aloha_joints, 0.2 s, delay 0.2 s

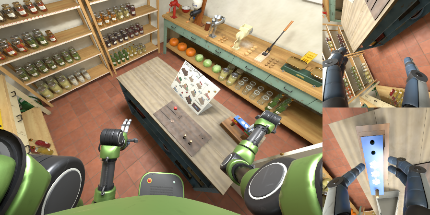R joints 43 17 81 -8 -59 -166, 479 -613 174, 0 1 -100, -58 82 1, 52, tips 0 -35 145, 12 34 147, -12 34 146. L joints 0 -29 140 0 -107 0, 370 220 271, 69 0 -72, -72 0 -69, 126, tips 0 75 145, 12 -74 147, -12 -74 147. Torso joints 815. Base. Camera 102 2 987, 54 3 -84, 6 -100 0
[0.000, -0.504, 2.449, -0.001, -1.874, 0.001, 1.00, 0.000, 0.075, 0.145, 0.012, -0.074, 0.147, -0.012, -0.074, 0.147, 0.753, 0.296, 1.413, -0.147, -1.034, -2.905, 0.41, 0.000, -0.035, 0.145, 0.012, 0.034, 0.147, -0.012, 0.034, 0.146, 0.815, 0.000, 0.000, 0.000]

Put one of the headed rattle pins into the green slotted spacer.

[0.000, -0.504, 2.450, -0.001, -1.874, 0.001, 1.00, 0.000, 0.075, 0.145, 0.012, -0.074, 0.147, -0.012, -0.074, 0.147, 0.601, 0.097, 1.698, -0.143, -1.118, -2.917, 0.42, 0.000, -0.035, 0.145, 0.012, 0.034, 0.147, -0.012, 0.034, 0.146, 0.815, 0.000, 0.000, 0.000]
